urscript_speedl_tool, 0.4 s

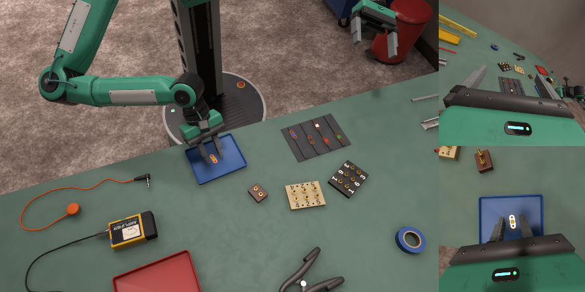R -48 774 424, 26 87 -42, -85 0 -52, 32. L 389 595 646, -12 20 -97, -92 -40 3, 110. Camera 1646, -3 86 51, 100 4 0

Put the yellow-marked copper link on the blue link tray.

speedl(in_tool([0.023, 0.000, -0.054, 0.00, 0.00, 0.00]), a=5) # right
rq_move(182) # right
speedl(in_tool([0.000, 0.000, 0.000, 0.00, 0.00, 0.00]), a=5) # left
rq_move(0) # left
